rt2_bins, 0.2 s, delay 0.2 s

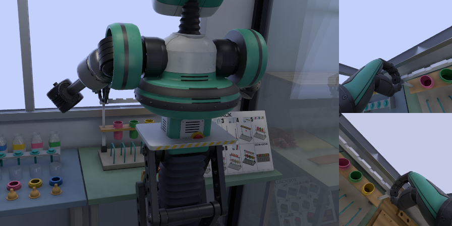R 571 -127 290, 0 -1 -100, 98 22 0, 19, tips 13 31 124, 24 64 125, 6 65 125, -9 40 58, -21 40 53. L 570 171 289, 0 0 -100, -98 -21 0, 20, tips 16 -30 124, 24 -64 125, 6 -66 126, -10 -41 61, -21 -40 55. Base. Camera -944 391 724, 89 -33 -31, -32 -94 6

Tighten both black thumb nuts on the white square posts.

0 128 128 128 127 128 81 247 129 127 129 128 128 128 128 128 128 127 129 128 128 129 127 128 128 128 129 126 80 243 127 127 127 128 128 128 128 128 128 128 128 128 128 128 128 128 128 128
